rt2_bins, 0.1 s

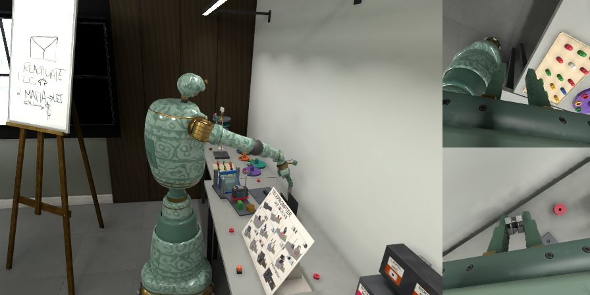R 667 -290 100, 37 -33 -87, -66 -75 0, 22. L 334 357 197, -1 0 -100, 98 -18 -1, 32. Base. Camera -553 -1434 919, 48 81 -35, 87 -50 4

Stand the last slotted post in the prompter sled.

0 128 128 134 128 128 128 255 128 128 128 128 128 128 181 128 128 128
